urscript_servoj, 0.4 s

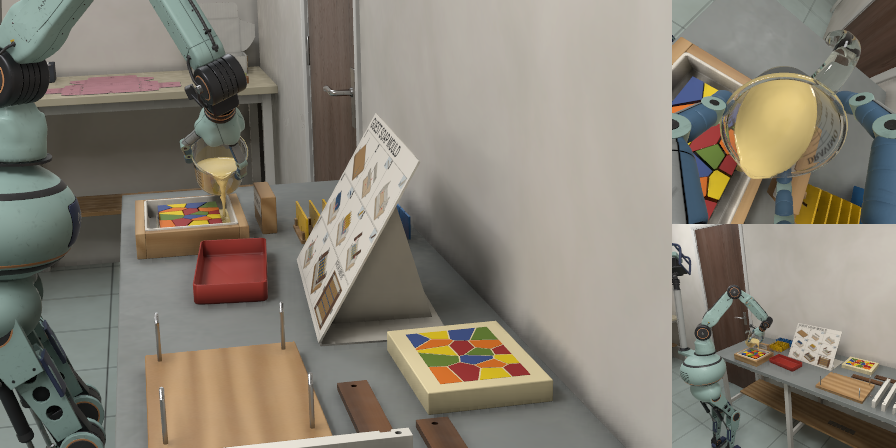R joints 39 34 107 42 73 -67, 382 -126 151, 5 72 -69, 100 -2 5, 103, tips 0 -60 147, 51 30 147, -52 30 146. Torso joints 308. Base. Camera 129 -2298 586, 21 94 -26, 97 -23 -3
servoj([0.6790, 0.5977, 1.8606, 0.7247, 1.2715, -1.1618])
rq_move(70)
set_thumb([0.000, -0.060, 0.147])
set_index([0.051, 0.030, 0.147])
set_middle([-0.052, 0.030, 0.146])
set_torso([0.308])
set_base([0.000, 0.000, 0.0000])

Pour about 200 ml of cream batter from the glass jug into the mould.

servoj([0.7355, 0.6434, 1.7821, 0.6943, 1.3374, -1.1706])
rq_move(97)
set_thumb([0.000, -0.035, 0.145])
set_index([0.017, 0.010, 0.141])
set_middle([-0.015, 0.012, 0.140])
